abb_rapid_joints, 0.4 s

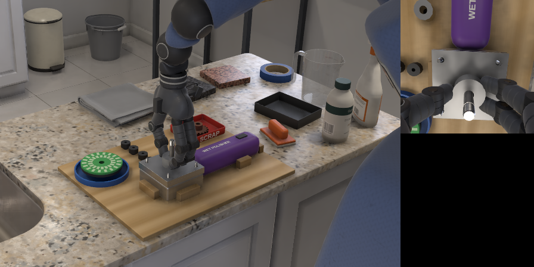R joints 135 14 -125 113 -53 32 8, 664 18 1009, 0 1 -100, -100 4 0, 33, tips 0 -29 176, 15 26 178, -15 26 178. Torso joints 566. Base. Camera -369 881 1784, 65 -60 -47, -66 -75 4
MoveAbsJ [135.3,14.1,-125.0,112.5,-52.9,32.4,7.7], vmax, fine, tool0;
g_MoveTo 32.6;
Set_thumb [0.0,-28.8,176.2];
Set_index [15.2,26.3,178.1];
Set_middle [-15.2,26.4,177.5];
Set_torso [566.2];
Set_base [0.0,0.0,0.0];

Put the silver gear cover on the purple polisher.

MoveAbsJ [135.4,14.1,-125.0,112.5,-52.8,32.5,6.8], vmax, fine, tool0;
g_MoveTo 34.4;
Set_thumb [0.0,-30.6,176.4];
Set_index [15.2,28.2,178.3];
Set_middle [-15.2,28.7,177.7];
